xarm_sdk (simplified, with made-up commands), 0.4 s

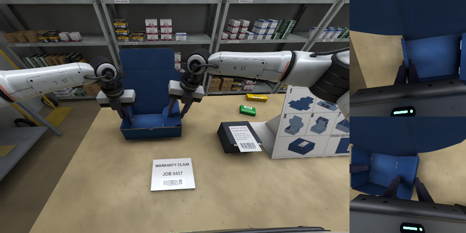R 534 -30 69, 13 26 -96, 4 -97 -25, 51. L 535 194 36, 7 0 -100, 2 -100 0, 9. Base. Camera 150 -4 449, 70 -4 -71, -6 -100 0
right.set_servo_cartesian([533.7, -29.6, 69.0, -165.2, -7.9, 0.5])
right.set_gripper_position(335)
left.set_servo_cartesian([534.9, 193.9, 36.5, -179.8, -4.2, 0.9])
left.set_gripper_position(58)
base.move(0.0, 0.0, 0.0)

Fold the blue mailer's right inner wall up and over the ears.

right.set_servo_cartesian([536.2, -40.1, 38.1, -179.8, -6.3, 0.3])
right.set_gripper_position(334)
left.set_servo_cartesian([535.1, 192.8, 33.6, -179.9, -4.0, 1.1])
left.set_gripper_position(9)
